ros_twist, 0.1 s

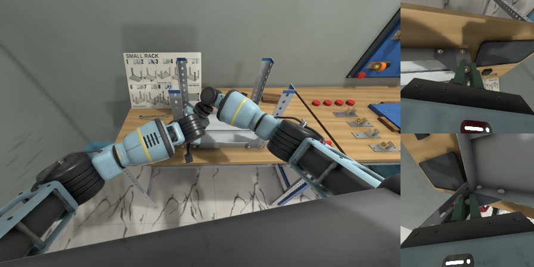R 577 -13 80, -13 62 -77, -14 -78 -61, 12. L 545 -2 74, 48 18 -86, 16 94 29, 12. Base. Head -10 49. Camera 140 -15 577, 65 -11 -75, -17 -99 0

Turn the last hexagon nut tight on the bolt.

right_twist: {linear: {x: 0.000, y: 0.000, z: 0.000}, angular: {x: 0.00, y: 0.00, z: 0.00}}
right_gripper: {position: 0.000}
left_twist: {linear: {x: 0.004, y: 0.002, z: -0.004}, angular: {x: -1.40, y: 0.28, z: 0.02}}
left_gripper: {position: 0.027}
cmd_vel: {linear: {x: 0.000, y: 0.000}, angular: {z: 0.00}}
head: {pan: 0.00, tilt: 0.00}
